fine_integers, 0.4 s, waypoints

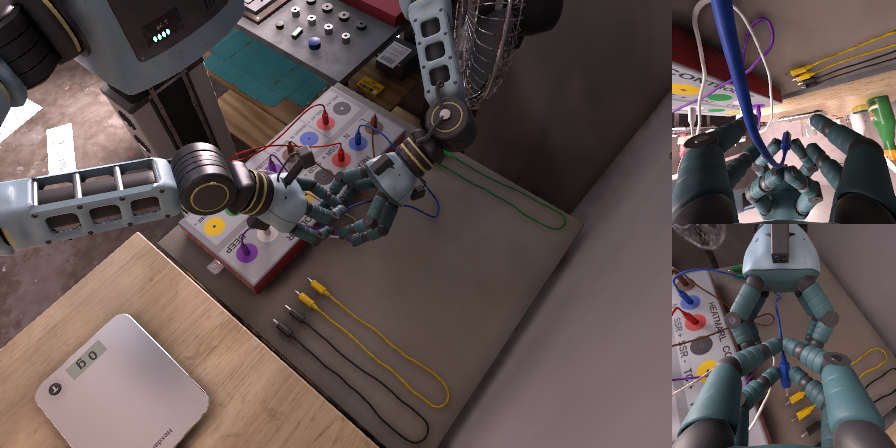R 491 -77 146, 39 56 -73, 89 -42 15, 0, tips 19 -8 130, 19 5 130, -19 13 131, -19 -11 131. L 501 -59 120, -30 -81 -50, 90 -42 15, 53, tips 19 35 131, 19 -34 131, -19 -32 131, -19 33 131. Base. Camera 745 -328 751, -34 35 -87, 77 64 -4
49097,-7684,14611,-22346,-15091,-9913,0,1857,-781,12963,1857,534,13021,-1857,1312,13117,-1857,-1103,13129,50144,-5931,11965,19692,11382,-10091,5267,1865,3454,13064,1857,-3433,13121,-1857,-3236,13087,-1857,3335,13102,0,0,0

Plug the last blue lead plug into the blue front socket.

49100,-7691,14608,-22355,-15070,-9890,0,1857,-644,12925,1857,145,12925,-1857,847,12984,-1857,-605,12965,50142,-5929,11928,19692,11384,-10076,6202,1866,3893,13105,1857,-3952,13149,-1857,-3864,13119,-1857,3947,13130,-4,5,3
